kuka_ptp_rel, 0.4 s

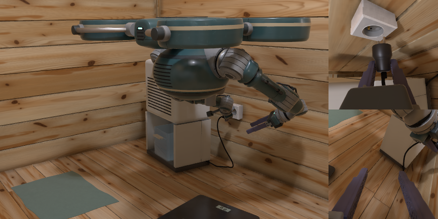R joints 52 21 -65 48 -61 77 -116, 345 -10 306, -28 81 -51, 88 43 21, 56. L joints 37 23 -70 85 -16 -95 39, 442 242 289, 62 62 -49, -1 -61 -79, 26. Torso joints 11. Camera -903 -1034 782, 58 78 -24, 80 -60 -1

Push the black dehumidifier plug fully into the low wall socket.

R: PTP_REL {A1 0.07, A2 -0.09, A3 0.01, A4 -0.22, A5 0.01, A6 0.08, A7 -0.09}
L: PTP_REL {A1 2.05, A2 -1.08, A3 1.46, A4 -3.31, A5 1.52, A6 1.20, A7 -1.67}
L: GRIP(0.0)
